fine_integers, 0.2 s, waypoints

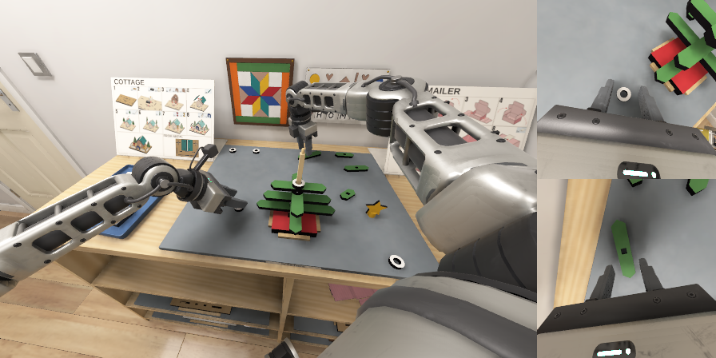R 560 -477 54, -3 -26 -97, -99 12 0, 44. L 450 -147 54, 8 -70 -71, -99 -12 0, 44. Base. Head -31 39. Camera 113 -44 401, 66 -40 -63, -52 -86 0
55982,-47741,5380,19406,-21979,2587,4381,44976,-14740,5412,18793,-16715,7766,4407,0,0,0,-5423,6865

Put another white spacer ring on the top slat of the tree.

55991,-47720,5416,19407,-21972,2603,4381,45008,-14755,5458,18761,-16712,7769,4407,-1,-5,-1,-5418,6864
